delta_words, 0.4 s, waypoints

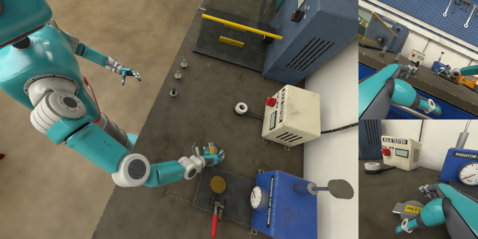R 185 650 144, 32 67 68, 95 -17 -27, 63, tips 10 -8 81, 14 69 82, 3 70 83, -8 70 80, -19 69 68. L -189 640 464, 29 3 -96, -93 26 -27, 63, tips 10 8 81, 14 -69 82, 3 -70 83, -8 -70 80, -19 -69 68. Camera 676, 6 92 39, 100 -7 0

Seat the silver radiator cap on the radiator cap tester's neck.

R left 1 down 9 near 1 L right 0 tipaway 0
